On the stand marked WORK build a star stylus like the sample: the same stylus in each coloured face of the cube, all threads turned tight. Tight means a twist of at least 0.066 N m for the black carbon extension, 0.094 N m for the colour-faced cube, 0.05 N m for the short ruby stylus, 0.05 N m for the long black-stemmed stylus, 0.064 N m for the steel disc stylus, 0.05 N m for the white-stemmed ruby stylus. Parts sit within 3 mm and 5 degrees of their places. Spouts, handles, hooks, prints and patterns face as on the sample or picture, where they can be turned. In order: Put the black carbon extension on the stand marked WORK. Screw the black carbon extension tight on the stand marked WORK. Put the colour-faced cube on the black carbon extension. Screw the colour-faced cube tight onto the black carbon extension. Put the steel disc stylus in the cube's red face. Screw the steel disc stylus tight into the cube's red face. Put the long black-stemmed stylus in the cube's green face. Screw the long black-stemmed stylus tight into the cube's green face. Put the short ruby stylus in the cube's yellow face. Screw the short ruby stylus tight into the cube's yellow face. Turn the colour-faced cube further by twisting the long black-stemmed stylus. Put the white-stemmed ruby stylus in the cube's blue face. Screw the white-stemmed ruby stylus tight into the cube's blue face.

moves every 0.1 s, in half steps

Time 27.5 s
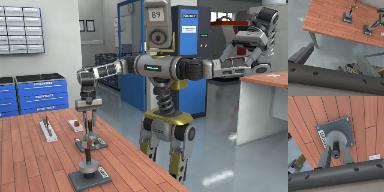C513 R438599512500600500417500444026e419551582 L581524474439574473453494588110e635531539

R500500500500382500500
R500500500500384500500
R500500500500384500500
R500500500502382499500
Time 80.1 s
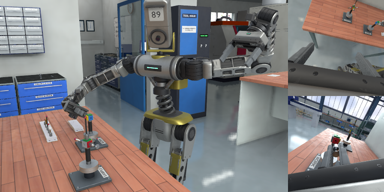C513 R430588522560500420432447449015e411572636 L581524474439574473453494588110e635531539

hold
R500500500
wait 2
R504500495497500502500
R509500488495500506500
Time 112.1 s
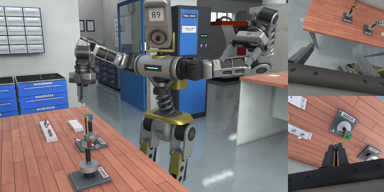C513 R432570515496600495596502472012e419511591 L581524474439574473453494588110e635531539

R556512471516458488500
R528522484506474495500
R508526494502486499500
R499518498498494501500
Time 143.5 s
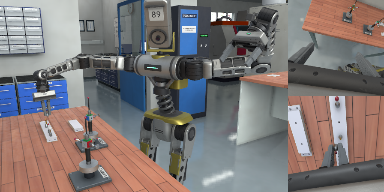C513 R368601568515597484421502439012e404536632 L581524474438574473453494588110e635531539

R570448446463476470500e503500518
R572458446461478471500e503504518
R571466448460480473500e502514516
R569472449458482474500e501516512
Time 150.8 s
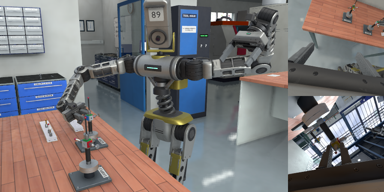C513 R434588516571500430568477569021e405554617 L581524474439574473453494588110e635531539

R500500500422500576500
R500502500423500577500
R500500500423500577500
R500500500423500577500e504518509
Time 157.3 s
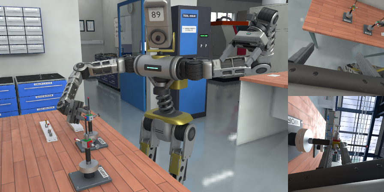C513 R434588516571500430530410531021e405548614 L581524474439574473453494588110e635532539

R500500500423500577500
R500500500421500578500
R500500500421500578500e502518509
R500500500423500577500
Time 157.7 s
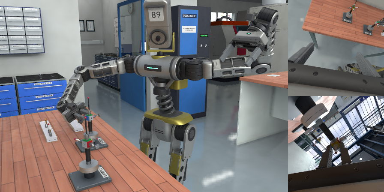C513 R434588516571500430567472569021e405553617 L581524474439574473453494588110e635532539

R500500500423500577500
R500500500423500577500
R500500500423500577500
R500500500423500577500
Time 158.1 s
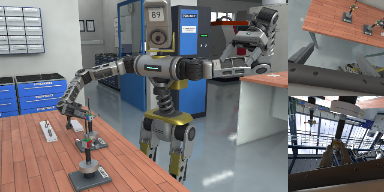C513 R434588516571500430559553560021e406559620 L581524474439574473453494588110e635532539

R500500500421500578500e505520506
R500502500421500578500
R502502499422500576500
R502500499422500576500
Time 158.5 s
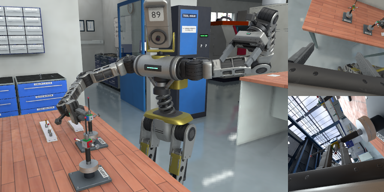C513 R434588516571500430512599512021e407564621 L581524474439574473453493588110e635531539

R500498500423500577500e506518505
R500500500423500577500
R500500500421500578500
R500500500421500578500
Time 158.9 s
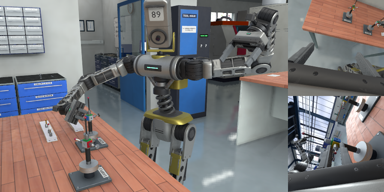C513 R434588516571500430456578455021e409569622 L581524474439574473453493588110e635531539

R502500499422500576500
R502500499422500576500e508520501
R500500500423500577500
R500498500426500575500
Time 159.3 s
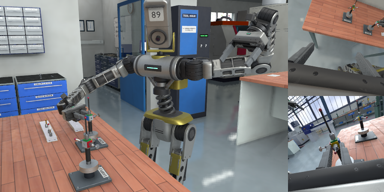C513 R434588516571500430430505429021e411574623 L581524474439574473453494588110e635532539

R500500500443500557500
R500500500462500536488
R500500500481500519500
R500500500495500506500
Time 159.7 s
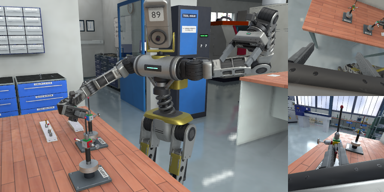C513 R434588516571500430435462434012e413577623 L581524474439574473453494588110e635532539

R500500500498500501500
hold
hold
hold
hold
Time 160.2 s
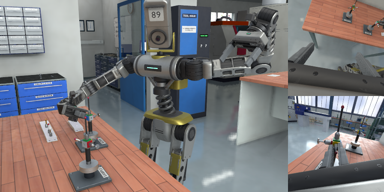C513 R434588516571500430435461434012e413577623 L581524474439574473453494588110e635532539

R500500500533500468500
R500500500567500433500e487476500
R500500500577500423500
R500500500577500423500
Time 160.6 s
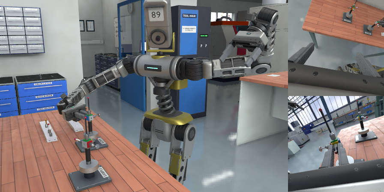C513 R434588516571500430433526431012e411573623 L581524474439574473453494588110e635531539

R500500500579500422500
R500500500579500422500
R500500500579500422500e488472494
R500500500577500423500
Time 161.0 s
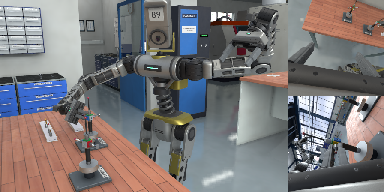C513 R434588516572500430469590468012e409568622 L581524474439574473453494588110e635532539

R499500498577500423500
R499500498579500422500
R499502498579500422500
R499502498577500423500e493474490
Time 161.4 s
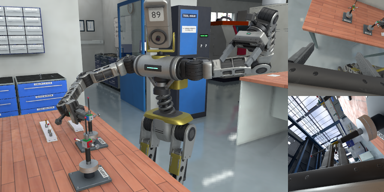C513 R434588516572499430527593527012e407563621 L581524474438574473453494588110e635532539

R499502498578500424500
R499502498580500423500
R500502500579500422500
R500502500579500422500
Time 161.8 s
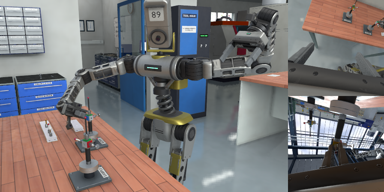C513 R434587516572500430566533568012e406558619 L581524474438574473453494588110e635531539

R500502500577500423500
R500502500577500423500e496474485
R500502500579500422500
R500502500580500423500
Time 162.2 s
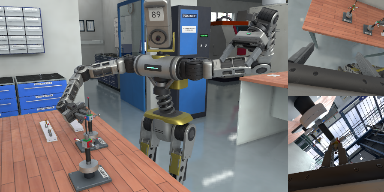C513 R434587516572499430561451563012e405552616 L581524474438574473453493588110e635531539

R500502500578500424500
R500502500577500423500
R498502501579500422500
R498502501580500423500e500474483
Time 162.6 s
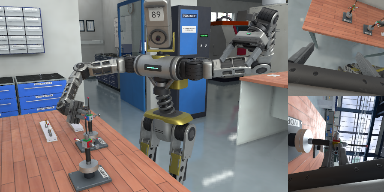C513 R434588516571500430515402516012e405548614 L581524474438574473453494588110e635531539

R500502500580500423500
R498502501574500425500
R498502501557500443500
R498500501538500464509
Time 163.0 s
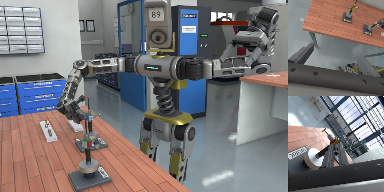C513 R434588516571500430468411468012e405544611 L581524474438574473453494588110e635531539

R498500501519500481500
R498500501507500492500
hold
R502500499
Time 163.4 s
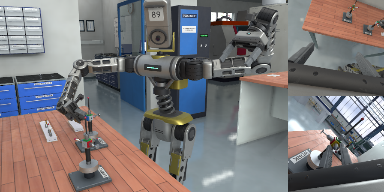C513 R434588516571500430463415463021e405543610 L581524474438574473453494588110e635531539

hold
hold
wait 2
R500500500466500535500e500502503
R500500500433500567500
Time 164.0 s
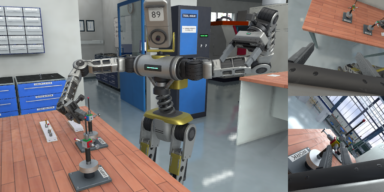C513 R434588516571500430473408472021e405544610 L581524474439574473453494588110e635531539

R500500500423500577500
R500500500423500577500
R500498500421500578500
R500500500421500578500e500518510
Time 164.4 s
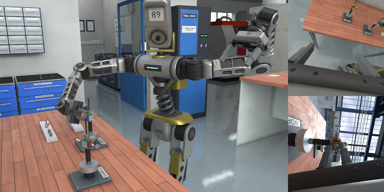C513 R434588516571500430530409530021e405549614 L581524474438574473453494588110e635531539

R500500500421500578500
R500500500421500578500
R500500500423500577500
R500500500423500577500
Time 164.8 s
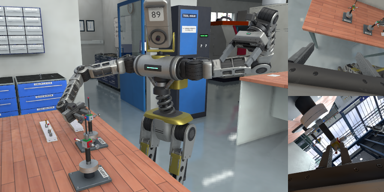C513 R434588516571500430567472569021e405554617 L581524474439574473453494588110e635531539

R500500500421500578500e502518506
R500500500421500578500
R500500500423500577500
R500500500422500576500
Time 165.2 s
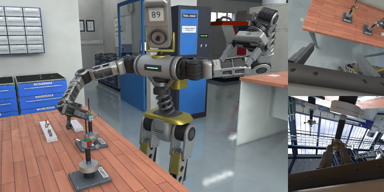C513 R434588516571500430559553561021e406558619 L581524474438574473453494588110e635531539

R500500500420500577500
R500500500421500578500
R500500500421500578500e505518506
R500500500423500577500
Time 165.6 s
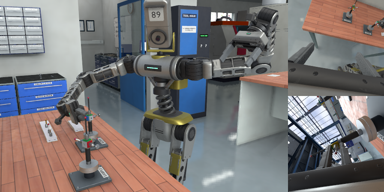C513 R434588516572500430511599511021e407564621 L581524474439574473453494588110e635532539

R500500500423500577500
R500500500420500577500
R502500499420500577500
R500500500423500577500e508520504
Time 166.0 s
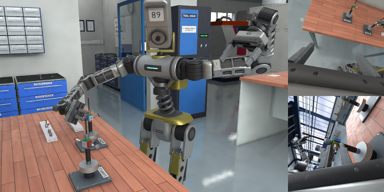C513 R434588516572500430456577454021e409569622 L581524474439574473453494588110e635532539

R501500502423500577500
R501500502420500577500
R500500500420500577500e511522502
R499500498425500573500
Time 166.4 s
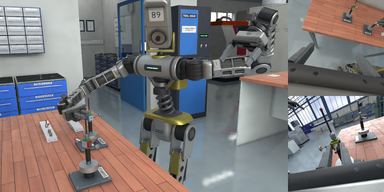C513 R434588516572500430430504428021e412574623 L581524474439574473453493588110e635532539

R500500500443500557500
R500502500463500537487
R502498499480500520500
R502500499
